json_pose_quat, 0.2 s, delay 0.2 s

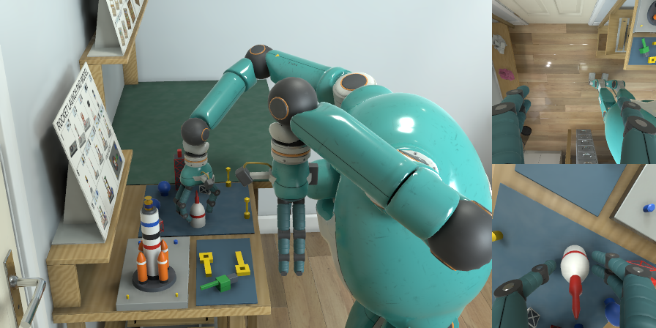R 449 -253 44, 0 0 -100, 84 54 0, 53, tips 0 -35 145, 12 34 146, -12 34 147. L 259 391 369, 0 0 -100, 0 -100 0, 126, tips 0 75 145, 12 -74 147, -12 -74 147. Base. Camera 338 1277 941, -1 -90 -44, -100 1 0
{"right": {"position": [0.449, -0.253, 0.044], "rotation": [0.000, 0.480, 0.877, 0.001], "gripper": 0.053, "thumb": [0.000, -0.035, 0.145], "index": [0.012, 0.034, 0.146], "middle": [-0.012, 0.034, 0.147]}, "left": {"position": [0.259, 0.391, 0.369], "rotation": [0.001, -1.000, 0.000, -0.001], "gripper": 0.126, "thumb": [0.000, 0.075, 0.145], "index": [0.012, -0.074, 0.147], "middle": [-0.012, -0.074, 0.147]}, "base": [0.000, 0.000, 0.000]}

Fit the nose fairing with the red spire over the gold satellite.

{"right": {"position": [0.449, -0.252, 0.041], "rotation": [-0.002, 0.480, 0.877, -0.005], "gripper": 0.034, "thumb": [0.000, -0.028, 0.145], "index": [0.012, 0.024, 0.147], "middle": [-0.012, 0.025, 0.147]}}
